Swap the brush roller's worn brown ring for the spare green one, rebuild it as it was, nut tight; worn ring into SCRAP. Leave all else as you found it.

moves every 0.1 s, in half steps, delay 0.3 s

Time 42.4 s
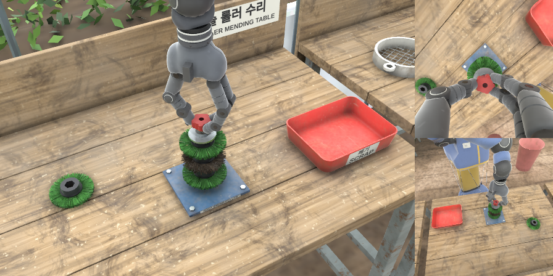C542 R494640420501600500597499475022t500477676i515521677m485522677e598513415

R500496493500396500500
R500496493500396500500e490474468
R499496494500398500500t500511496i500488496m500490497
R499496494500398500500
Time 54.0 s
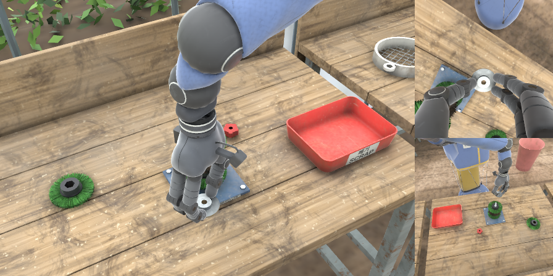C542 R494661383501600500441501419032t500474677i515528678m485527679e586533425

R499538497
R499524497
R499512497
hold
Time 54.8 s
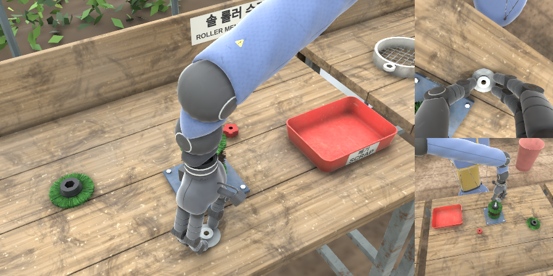C542 R495681382500600500441500419032t500474677i515528678m485527679e580548431

Rt500490500i500507500m500508499
Rt500489500i500508500m500509499
Rt500489500m500508500
Rt500495500i500503500
Rt500499500
hold
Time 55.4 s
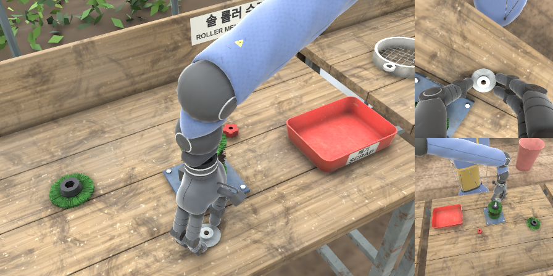C542 R495681382500600500441500419047t500465676i515534678m485534678e580548431

hold
R501494498
R501482498
R500466496501500503500
R502444497505500510500
R504426498510500518500e551456501
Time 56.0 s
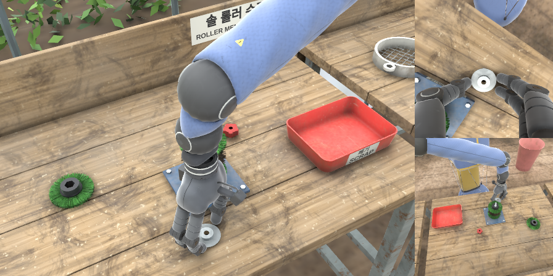C542 R495681383500600500441500419051t500462676i515536678m485536678e580548431

R504416500512498526500e566450501
R504414500514498530500e572456505
R505412508516500531500e575460504
R502410513514500530500e574462502
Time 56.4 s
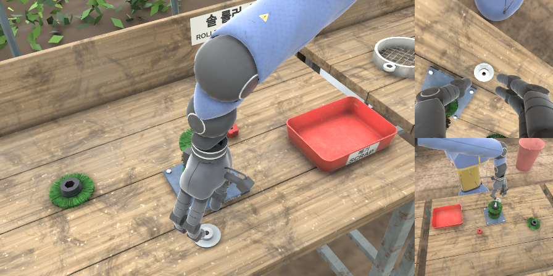C542 R495667383490599505442498419051t500463676i515536678m485536678e587541430

R501406522511500521500e570462497
R500406533506500509500e561466493
R498416546506502501500e553474495
R498430556e544484497
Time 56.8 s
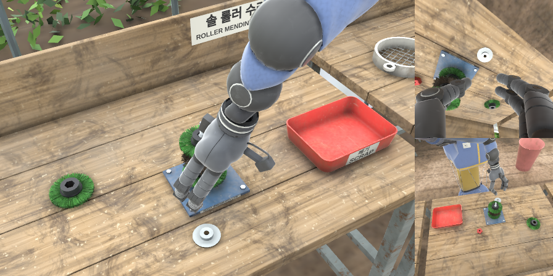C542 R495648386468593516443494418051t500463676i515536678m485536678e603530430

R498448567506502499500e542494505
R497462576504500498500e534502507
R497482581498500487500e512508507
R496498578492502479500e485510505
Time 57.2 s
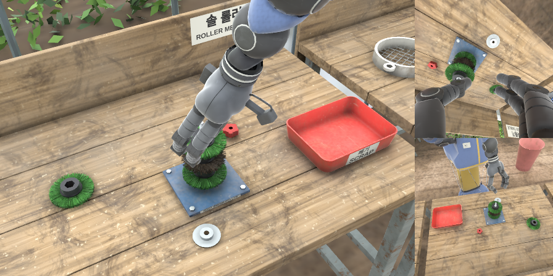C542 R495631398466592519442496418051t500463676i515536678m485536678e615523428

R493520564486502473500e460514503
R495534546483500471500
R497546524484500473500
R499552506486500477500
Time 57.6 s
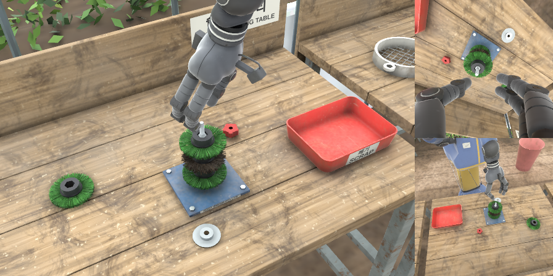C542 R494629415477596515442499419051t500463676i515536678m485536678e618524429

R497550498490500482500
R497546498494502487500e458524502
R499536497497502493500e476520504
R502524497e490516508
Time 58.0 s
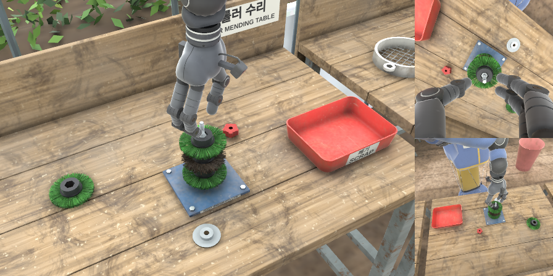C542 R494640420496600502442500418051t500463676i515536678m485536678e606529430

R502510497e497510505
R499502497
hold
hold
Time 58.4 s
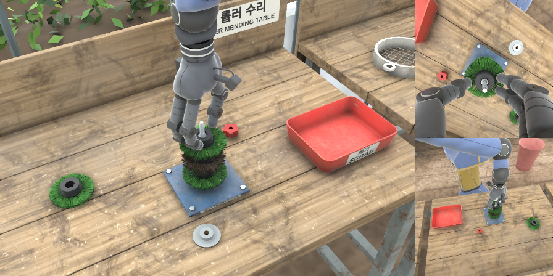C542 R494647420500600500441500419051t500463676i515536678m485536678e600533431

R499498497
hold
hold
Rt500504500i500497500m500496500
Rt500511500i500489500m500489500
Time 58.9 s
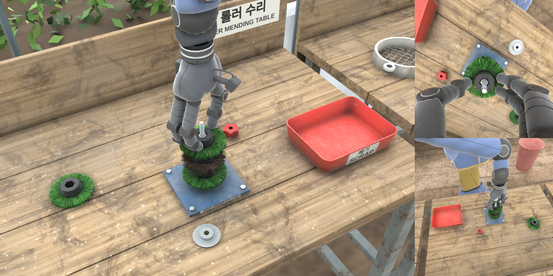C542 R494648420500600500441500419051t500463676i515536678m485536678e599533431

Rt500511500m500489500
Rt500511500i500489500m500488500
Rt500499500i500501500m500488500
Rt500503499i500498499m500499499
Rt500509497i500494498m500496498
Rt500513496i500493498
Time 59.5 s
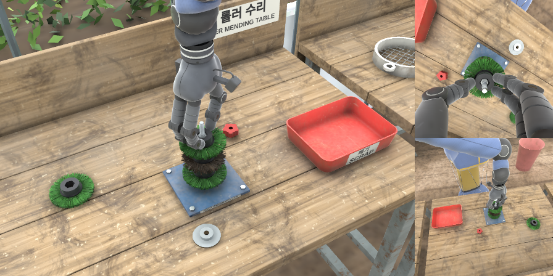C542 R494648420500600500441500419034t500471677i515528678m485526678e600533431

R502498497t500511497m500495498
Ri500492498m500494498
Rm500493498
Rt500511497i500491498m500492498
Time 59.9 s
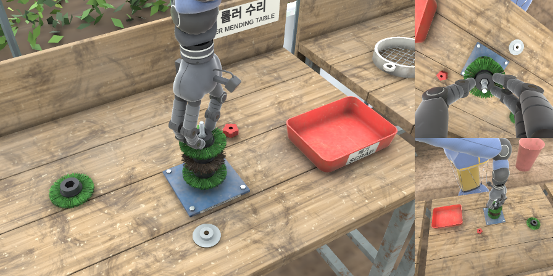C542 R494648420500600500441500419033t500471677i515528678m485526678e600533431

Rt500513496i500490498m500491497
Rt500514495i500489497m500490497
hold
R500496496m500491497
R500482496t500514496
R500466496
R500452496
R500444496e506458475
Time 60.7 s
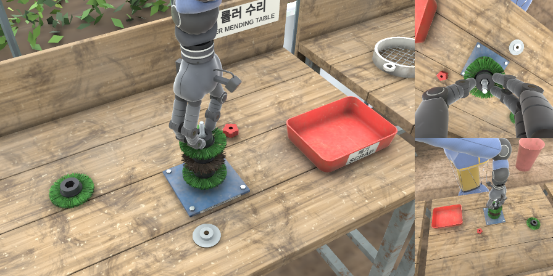C542 R494648420500600500441500419032t500472676i515527678m485525678e600533431

R499440497e504442463
R502438497e507454469
R517444503e523474486
R536452513e540482497
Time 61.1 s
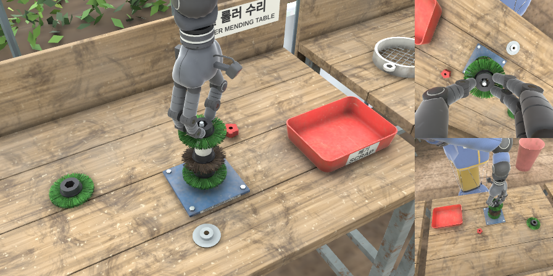C542 R494639420500600500441500419032t500472676i515527678m485525678e601527427

R563470520e560490509
R578490525e574500518
R580512526e574514525
R575530523e565524529
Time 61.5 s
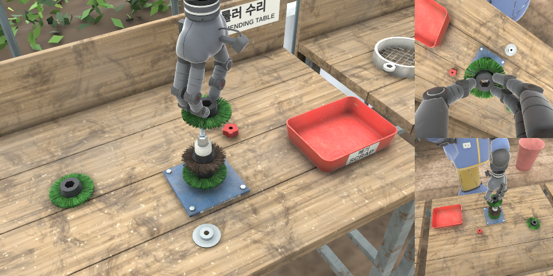C542 R498627422500600500441500419032t500472676i515527678m485525678e607519423

R566552520e554532531
R553568517e541540533
R541582514e525546535
R531592510e517564544
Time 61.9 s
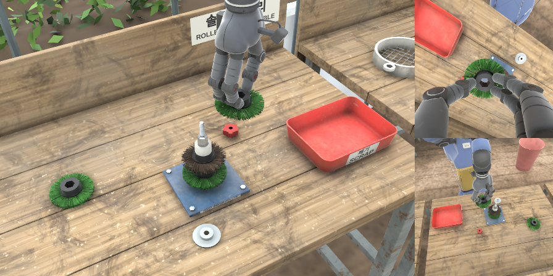C542 R516629428499600500441500419032t500472676i515527678m485525678e624520428

R523598505
R517596503
R509588501
R506578499e491546522
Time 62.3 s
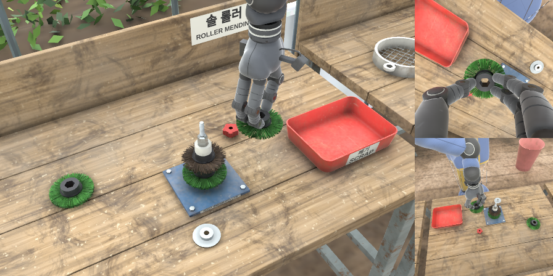C542 R525647431500600500442500419032t500472676i515527678m485525678e631531435

R502564497e489536517
R499552497e490532515
R499538497e493526512
R501524498
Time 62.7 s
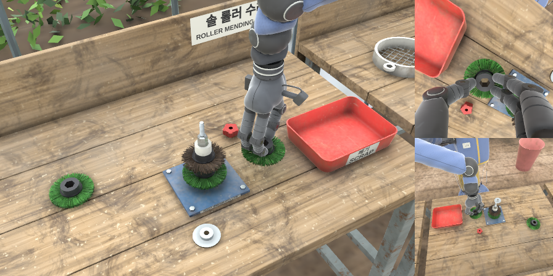C542 R528668432501600500441500419032t500472676i515527678m485525678e629542442

R501510498
hold
hold
Rt500510497i500492498m500493498
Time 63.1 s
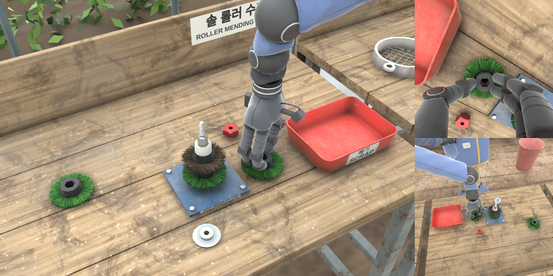C542 R528678432500600500441500419032t500472676i515527678m485525678e627547444

Rt500504499i500497499m500498499
Rt500499500i500501500m500501500
Rt500498500i500502500m500502500
Rt500497500i500503500m500503500
Rt500496500i500504500m500504500
Rt500494500i500506500m500507500
Ri500504500
